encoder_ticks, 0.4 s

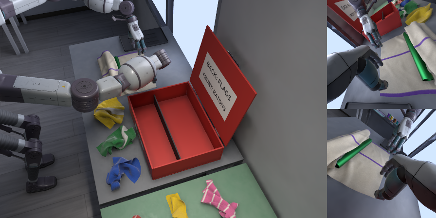R joints 108 23 -86 51 118 -67 -71, 907 -68 58, 0 1 -100, 0 100 1, 63, tips 21 17 153, 30 100 155, 6 100 155. L joints 117 38 -101 68 124 -53 -57, 882 170 81, 0 -1 -100, -29 96 -1, 59, tips 21 -18 153, 30 -98 155, 6 -98 155. Torso joints 403. Base. Camera 587 -1238 1254, 20 59 -78, 95 -32 0
3282,2306,1068,2627,3388,1282,1237,63,21,17,153,30,100,155,6,100,155,3377,2475,901,2819,3462,1447,1403,59,21,-18,153,30,-98,155,6,-98,155,403,0,0,2048

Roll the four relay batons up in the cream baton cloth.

3268,2306,1069,2638,3380,1297,1239,60,21,18,153,30,99,155,6,99,155,3319,2375,946,2594,3529,1273,1114,59,21,-18,153,30,-99,155,6,-97,155,402,0,0,2048
